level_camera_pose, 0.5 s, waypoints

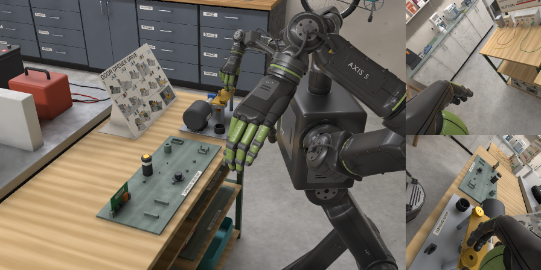R 119 813 1780, -4 100 0, -49 -2 -87, 32, tips 16 23 124, 24 70 125, 6 71 125, -10 40 66, -22 39 59. L 84 431 675, 0 100 -1, 74 1 68, 96, tips 15 12 123, 21 -106 124, 4 -106 125, -13 -107 122, -28 -104 102. Base. Camera 939, -1 51 86, 100 1 0
R530703695496600500451498413032t500500500i500500500m500500500r500500500l500500500 L521608419500600499574501568096t500500500i500500500m500500500r500500500l500500500 B500500500

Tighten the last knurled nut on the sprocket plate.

R530703695498600500454499411024t499506500i500494500m500494500r500499500
